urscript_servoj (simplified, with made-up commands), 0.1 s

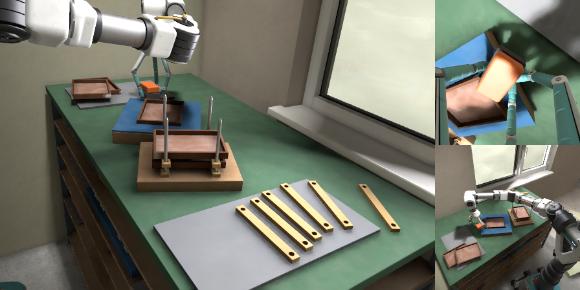R joints 66 63 -52 73 -106 108 -112, 526 -484 861, -18 -2 -98, 44 -90 -6, 35, tips 0 -43 199, 5 13 194, -3 13 194. Torso joints 299. Base. Camera -730 -481 1290, 88 -17 -44, -15 -98 8
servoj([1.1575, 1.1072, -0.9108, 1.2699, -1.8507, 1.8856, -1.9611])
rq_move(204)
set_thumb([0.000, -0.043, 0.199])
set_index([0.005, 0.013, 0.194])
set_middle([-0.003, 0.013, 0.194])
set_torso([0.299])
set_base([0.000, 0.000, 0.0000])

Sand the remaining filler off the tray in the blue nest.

servoj([1.1740, 1.0979, -0.9152, 1.1957, -1.8694, 1.8806, -2.0256])
rq_move(226)
set_thumb([0.000, -0.008, 0.190])
set_index([-0.003, -0.009, 0.187])
set_middle([0.002, -0.010, 0.187])
set_base([0.000, 0.000, 0.0005])
